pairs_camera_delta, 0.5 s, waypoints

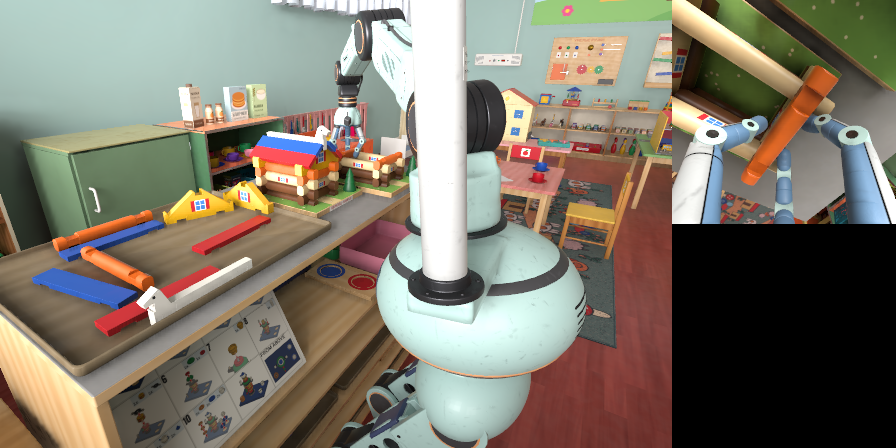R 40 -242 1283, 1 93 37, -85 -19 49, 44, tips 0 -30 147, 26 15 147, -26 15 147. Base. Camera 1197, 1 -92 -40

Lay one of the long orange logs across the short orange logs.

position x=-2 y=-170 z=-71 rotation rx=+1.1 ry=-0.7 rz=+1.6 grip=-1 thumb thumb_x=+0 thumb_y=-1 thumb_z=-1 index index_x=+0 index_y=-1 index_z=+0 middle middle_x=+0 middle_y=+0 middle_z=+0 | base forward=+0 left=+0 turn_left=+0.0
